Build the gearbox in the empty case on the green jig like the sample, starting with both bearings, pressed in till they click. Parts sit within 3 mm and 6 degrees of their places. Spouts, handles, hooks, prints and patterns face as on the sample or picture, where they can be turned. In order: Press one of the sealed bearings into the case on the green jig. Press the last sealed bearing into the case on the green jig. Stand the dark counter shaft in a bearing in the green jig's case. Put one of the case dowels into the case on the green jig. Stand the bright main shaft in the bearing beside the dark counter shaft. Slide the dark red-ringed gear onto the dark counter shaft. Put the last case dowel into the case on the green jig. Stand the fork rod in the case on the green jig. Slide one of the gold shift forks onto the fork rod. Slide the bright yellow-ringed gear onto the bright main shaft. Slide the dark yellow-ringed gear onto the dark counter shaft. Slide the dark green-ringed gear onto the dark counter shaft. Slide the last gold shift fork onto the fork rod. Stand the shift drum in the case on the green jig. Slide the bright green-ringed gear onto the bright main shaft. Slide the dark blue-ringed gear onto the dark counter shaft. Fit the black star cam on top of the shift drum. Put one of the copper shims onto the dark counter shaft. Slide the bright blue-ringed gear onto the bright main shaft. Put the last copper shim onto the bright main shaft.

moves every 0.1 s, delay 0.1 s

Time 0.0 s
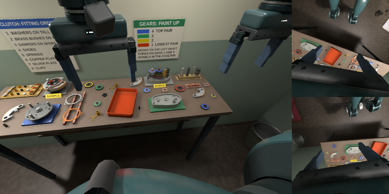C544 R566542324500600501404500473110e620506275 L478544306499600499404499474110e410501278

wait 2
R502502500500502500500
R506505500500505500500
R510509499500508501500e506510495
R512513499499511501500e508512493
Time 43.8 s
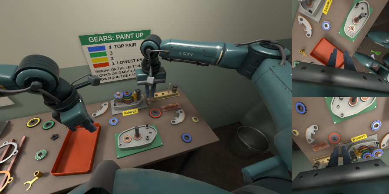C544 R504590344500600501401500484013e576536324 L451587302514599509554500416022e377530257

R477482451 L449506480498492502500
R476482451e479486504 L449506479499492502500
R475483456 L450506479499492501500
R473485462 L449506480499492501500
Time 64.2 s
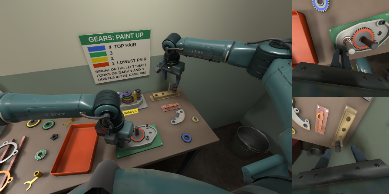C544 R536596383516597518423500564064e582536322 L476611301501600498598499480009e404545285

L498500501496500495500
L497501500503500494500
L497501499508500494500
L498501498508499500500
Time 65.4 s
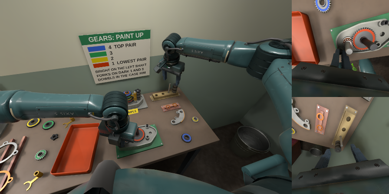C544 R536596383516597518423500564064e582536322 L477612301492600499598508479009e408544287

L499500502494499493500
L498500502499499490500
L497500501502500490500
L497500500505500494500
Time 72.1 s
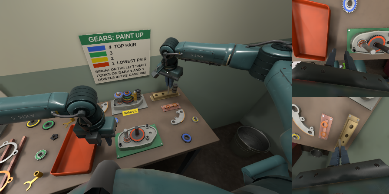C544 R531598372516597519423500564007e585537321 L459606299501600500600499509027e389544273

R484497450 L461497494499482500500
R484497450 L461498494500482500500
R483497449 L461498493500482501500e477493467
R483497450 L462497491500482501500
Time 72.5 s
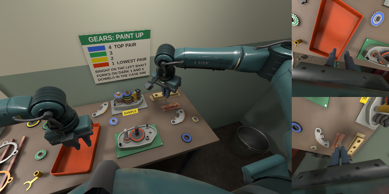C544 R524596350516597519423500564007e587536320 L443605296501600500593499536027e377542259

R482498450e491496504 L462497490500481500500
R481498451 L463498488499481500500
R479497451500500500500 L463498485499482500500
R478497453 L465498483500482500500
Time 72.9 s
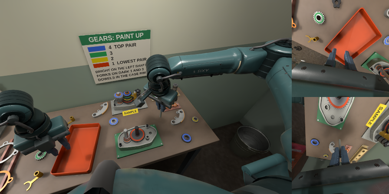C544 R516595331516597519423500564007e583535321 L428604292501600499581499558027e371541246

R474498457 L467499479500481501500
R471500464 L470502477499482501500
R478504475 L473511479499482500500
R487507486 L478520482500483500500
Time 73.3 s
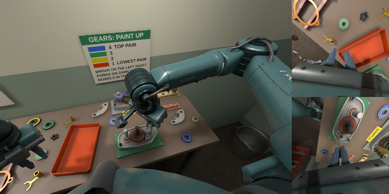C544 R504595313516597519423500564007e566536326 L413605282501600499559500581027e367541224

R495506494 L488523488500486500500
L495521495500489500500
L498512499500494501500
hold
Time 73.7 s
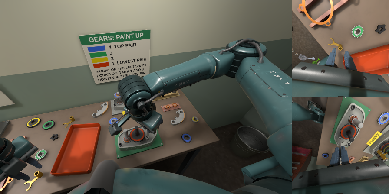C544 R503597311515597519423500564007e564537326 L410613279501600499545500589027e366543219

L501500500500500500500
hold
L500501500
R499502500 L499503500
R499504500 L499504501
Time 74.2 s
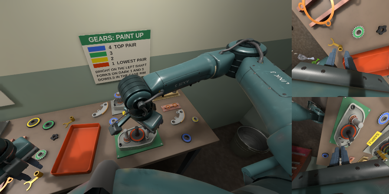C544 R503597311515597519423500564007e564537326 L410614279501600499545500589027e366543219

R499505500 L499505501
R500505500 L499506500
R500505500 L499506500
R500500500 L500500500
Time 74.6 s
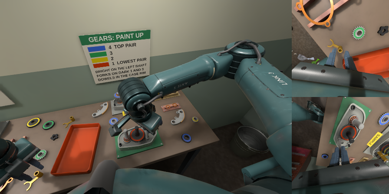C544 R503599311516597519423500564007e564538327 L409616279501600499545500589027e366543220

L500497500
hold
hold
hold
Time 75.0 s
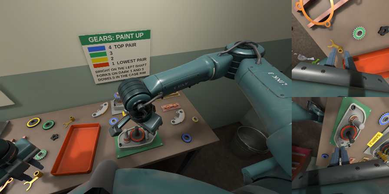C544 R503599311515597519423500564007e564538326 L409616279501600499545500589027e366543220

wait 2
R499500501498500500500 L499501500
R498500503496500499500 L499503501
R497499503496500499500 L499504501
R497500501500500498500 L499503500
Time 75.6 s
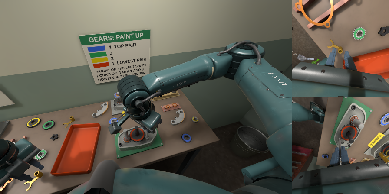C544 R502599312517598514423505564007e564538326 L409617279501600499545500589027e366543220

R496500499503500497500 L499503500
R497501498504500497500 L500503500
R498502497505500497500e487493501 L500502500
R500502497505500499500e490488500 L500502500
